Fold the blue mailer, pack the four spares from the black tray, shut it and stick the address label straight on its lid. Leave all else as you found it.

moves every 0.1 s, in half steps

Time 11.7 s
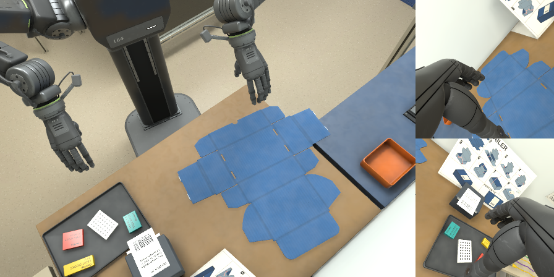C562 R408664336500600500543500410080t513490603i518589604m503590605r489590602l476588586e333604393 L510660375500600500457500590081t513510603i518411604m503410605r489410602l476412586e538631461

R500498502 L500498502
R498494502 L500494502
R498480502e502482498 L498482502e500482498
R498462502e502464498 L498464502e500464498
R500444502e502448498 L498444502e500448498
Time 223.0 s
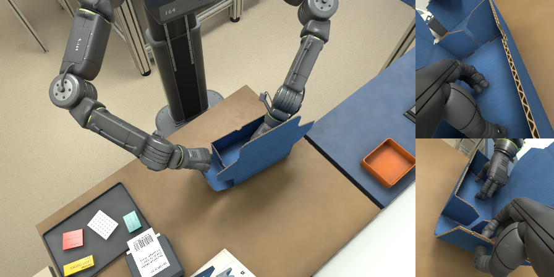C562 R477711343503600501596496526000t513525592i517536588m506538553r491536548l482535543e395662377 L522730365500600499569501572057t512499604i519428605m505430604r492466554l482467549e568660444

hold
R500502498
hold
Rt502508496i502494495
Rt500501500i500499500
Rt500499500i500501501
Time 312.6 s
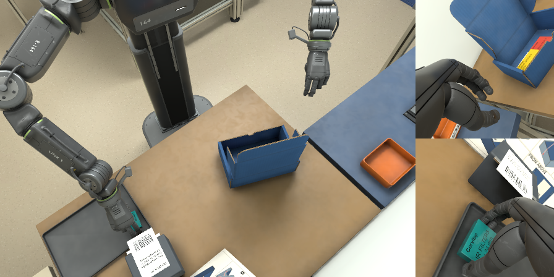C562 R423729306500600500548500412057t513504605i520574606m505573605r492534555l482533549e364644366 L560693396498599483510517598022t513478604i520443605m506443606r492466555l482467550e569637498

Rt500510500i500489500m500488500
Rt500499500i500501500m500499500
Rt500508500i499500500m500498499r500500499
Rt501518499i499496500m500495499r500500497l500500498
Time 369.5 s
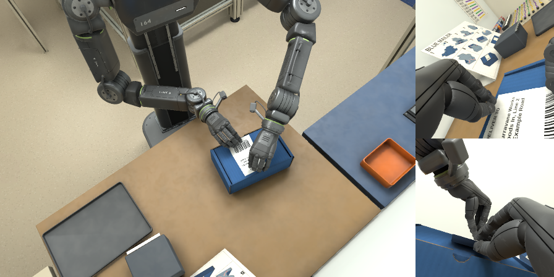C562 R506711362565548441506420441000t512533604i517541605m504545605r490548601l477548591e402706417 L515709340481591464544540580000t511466604i518460605m503459605r489458602l477456592e555661443

hold
R498500500500504500500 L500500500
R498500500500508500500 L502504500
L502508498
R500498502 L500514498
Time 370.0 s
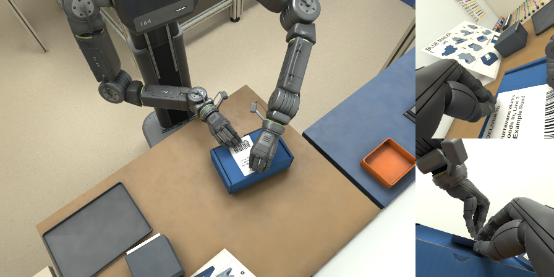C562 R505711362563548439504419441000t512533604i517541605m504545605r490548602l477548591e403707418 L515709340481591464544540580000t511466604i518460605m503459605r489458602l477456592e554662443

L498518500
L498522500
L498518502t501495498i500500499m500501500
Lt501491496i500503498m501503499
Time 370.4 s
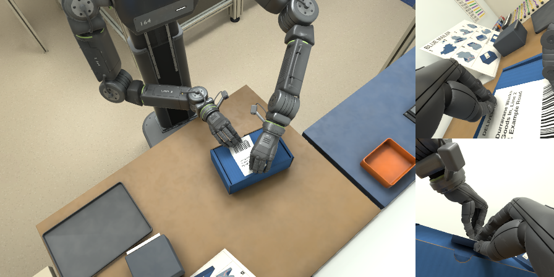C562 R506711362562548439504419441000t512533604i517541605m504545605r490548602l477548592e403707418 L516711340481591464544541580000t512464603i518459605m503458605r489458602l477456592e553664443

R498500500 L496506500t501489495i500505497m501504498
L494498502
L489496514
L485496527t502490496i498504498e517484515
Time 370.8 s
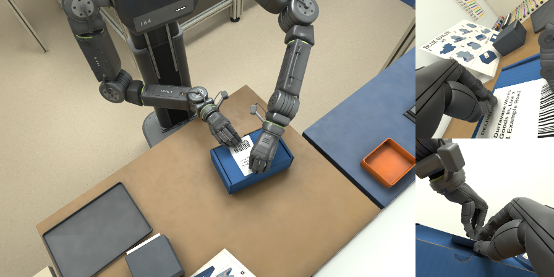C562 R506711362563548439504420441000t512533604i517541605m504545605r490548602l477548592e403707418 L515712340481591464544540580000t511462602i519461604m504458605r489458602l477456592e554663443

L485504529i498504498
L489512520m500504498
R498498502500502498500t503513496i500494498 L492514510t503489496i499505498
L494510506
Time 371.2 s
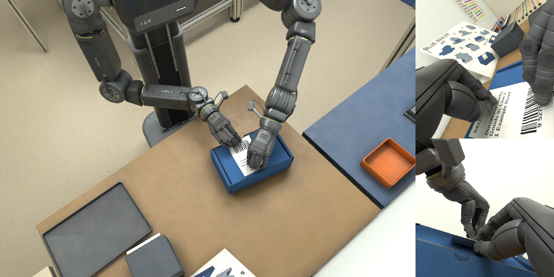C562 R506711362562548438504419441000t512533604i517541605m504545605r490548602l477548592e403707418 L514712343481591463543541580000t510461602i518461604m503457605r489458602l477456592e556662445

L494504504
L492496508t504490497i498505498
L489494518
L483496531
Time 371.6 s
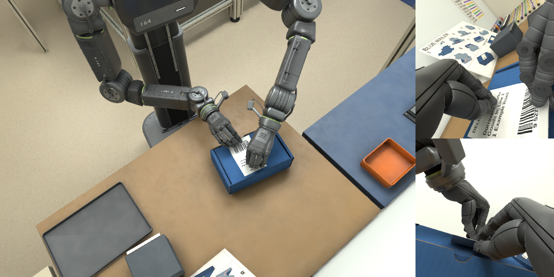C562 R506711362562548438503419441000t512533605i517541605m504545605r490548602l477549592e403707418 L513712344481591464544541580000t510461603i518461605m503457605r489458602l477456592e556662446

L485504529t503492497i499505498m500505498
L489512520i499505498
L494512510
Lt504494498i499504498m501505498
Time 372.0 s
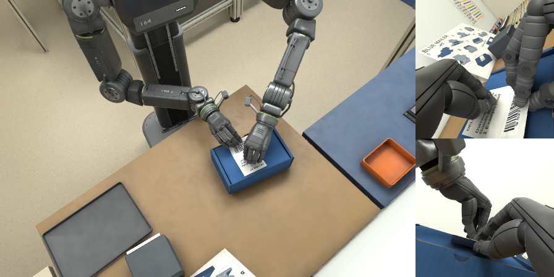C562 R506711362562548438503419441000t512533605i517541605m504545605r490548602l477549592e403707418 L512712348481591463543541580000t510460602i518460605m502456606r489458602l477456592e557662448

L496512504t504492497i499505498
Lt504491496i499506497m501506497
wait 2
R498498500t502506498i500498499m500498499l501499500 Lt506482491i499510495m501509496
R498496500t499500500i500499500m500499500r500499500l500500501 Lt508472482i498517491m502513494
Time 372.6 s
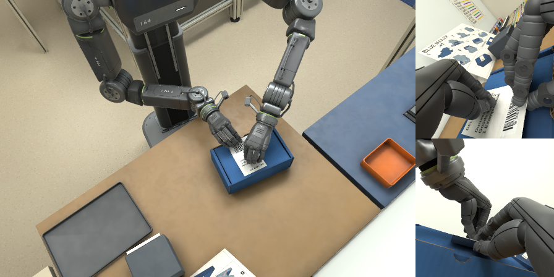C562 R506711362562548438503419441000t512533605i517541605m504545605r490548602l478549592e403707418 L512712348481591463544541580000t510459602i517462604m502456605r489458602l477456592e557662448

R496494502t500499500i500501500m500501500r500501500l500501500 Lt508471480i498517490
R496492506t500498500i500502500m500502500r500502500l499502500 Lt507475484i498514492m502512495
R492492512t500498500i500503500m500503500r500504500l500503499 Lt507478486i499511493m503511495
R491492520t500498499i500504500m500504500r500504500l500504500 Lt507477484i498513492m502512494
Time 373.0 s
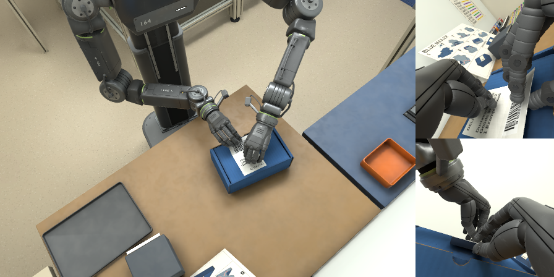C562 R505710363562548438503419441003t511529605i517543605m504547605r490551602l477551592e403707419 L512712348481591463544541580000t512454600i517465602m504457605r489458602l477456592e557662448

R485492529t501495499i500509500m500505500r500506500l500505500 Lm500512494
R479492533t502496499r500503500l500503500
R459484522r500501500l500501500
R436478507500498502500t503499499r500498500 L500510500t505480487i499511493m500510495
